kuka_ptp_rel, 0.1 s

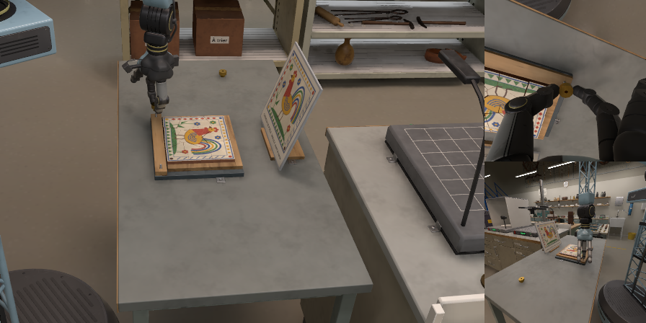R joints -2 60 3 120 -32 -1 -37, 557 66 79, 1 6 -100, 27 96 6, 23, tips 0 -22 176, 30 125 156, 0 23 180, -30 127 155. Torso joints 761. Base. Camera -353 -1253 1013, 57 58 -58, 75 -66 7

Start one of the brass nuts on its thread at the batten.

PTP_REL {A1 -0.09, A2 0.19, A3 -0.08, A4 -0.10, A5 0.02, A6 -0.11, A7 0.02}
GRIP(7.9)
